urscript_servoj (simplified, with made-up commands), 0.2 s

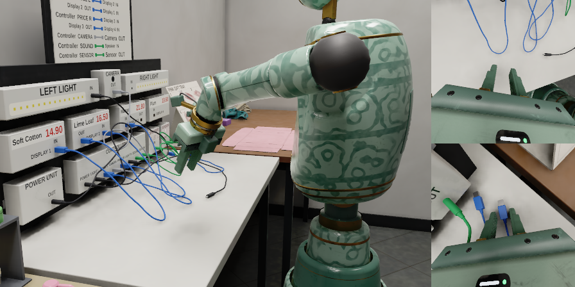R joints 74 41 -91 79 65 -79 110, 610 -328 15, 42 -29 -86, -58 -82 0, 28. L joints 77 101 -85 138 90 -55 26, 365 353 158, 44 -25 -86, -49 -87 0, 28. Torso joints 333. Base. Camera 36 1252 425, 27 -94 -22, -96 -27 0
right: servoj([1.2939, 0.7091, -1.5819, 1.3774, 1.1395, -1.3827, 1.9267])
right: rq_move(191)
left: servoj([1.3424, 1.7700, -1.4888, 2.4067, 1.5737, -0.9539, 0.4492])
left: rq_move(191)
set_torso([0.333])
set_base([0.000, 0.000, 0.0000])

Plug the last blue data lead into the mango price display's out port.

right: servoj([1.2908, 0.7112, -1.5814, 1.3795, 1.1289, -1.3735, 1.9303])
right: rq_move(255)
left: servoj([1.3424, 1.7685, -1.4885, 2.4054, 1.5742, -0.9548, 0.4497])
set_base([0.000, 0.000, -0.0002])
